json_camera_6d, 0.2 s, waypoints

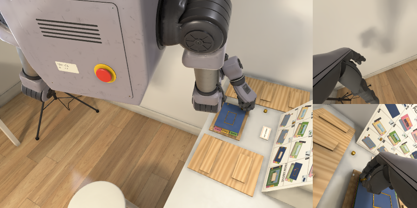R 412 9 1113, 0 67 74, 76 48 -44, 3, tips 8 39 122, 21 54 123, 5 60 125, -12 43 56, -28 40 51. L -335 -249 1257, 5 68 73, -28 71 -64, 96, tips 15 12 123, 26 -105 124, 5 -106 125, -16 -106 122, -40 -102 103. Base. Camera 1619, -5 -69 -73
{"right": {"position": [0.412, 0.009, 1.113], "rotation": [0.652, -0.559, 0.512, 0.758, 0.485, -0.436], "gripper": 0.003, "thumb": [0.008, 0.039, 0.122], "index": [0.021, 0.054, 0.123], "middle": [0.005, 0.060, 0.125], "ring": [-0.012, 0.043, 0.056], "little": [-0.028, 0.040, 0.051]}, "left": {"position": [-0.335, -0.249, 1.257], "rotation": [0.957, 0.173, -0.232, -0.284, 0.710, -0.644], "gripper": 0.096, "thumb": [0.015, 0.012, 0.123], "index": [0.026, -0.105, 0.124], "middle": [0.005, -0.106, 0.125], "ring": [-0.016, -0.106, 0.122], "little": [-0.040, -0.102, 0.103]}, "base": [0.000, 0.000, 0.000]}

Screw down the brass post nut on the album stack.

{"right": {"position": [0.412, 0.014, 1.111], "rotation": [0.859, -0.371, 0.352, 0.511, 0.634, -0.580], "gripper": 0.000, "thumb": [0.021, 0.076, 0.100], "index": [0.020, 0.038, 0.115], "middle": [0.005, 0.038, 0.113], "ring": [-0.012, 0.043, 0.056], "little": [-0.028, 0.040, 0.051]}, "left": {"position": [-0.336, -0.247, 1.257], "rotation": [0.957, 0.172, -0.233, -0.284, 0.709, -0.646], "gripper": 0.096, "thumb": [0.015, 0.012, 0.123], "index": [0.026, -0.105, 0.124], "middle": [0.005, -0.106, 0.125], "ring": [-0.016, -0.106, 0.122], "little": [-0.040, -0.102, 0.103]}, "base": [0.000, 0.000, 0.000]}
